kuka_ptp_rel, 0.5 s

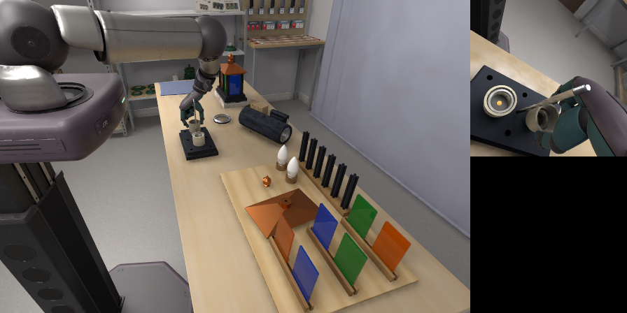R joints -33 96 63 57 -51 71 -108, 275 485 86, 15 2 -99, -98 -11 -15, 27, tips 15 18 124, 15 74 125, 6 45 63, -10 43 56, -22 41 51. Torso joints 831. Base. Camera 367 -487 578, 7 82 -56, 100 -8 1

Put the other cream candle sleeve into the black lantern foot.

PTP_REL {A1 -0.14, A2 1.75, A3 0.63, A4 -1.19, A5 -1.44, A6 -0.07, A7 -0.45}
GRIP(12.3)
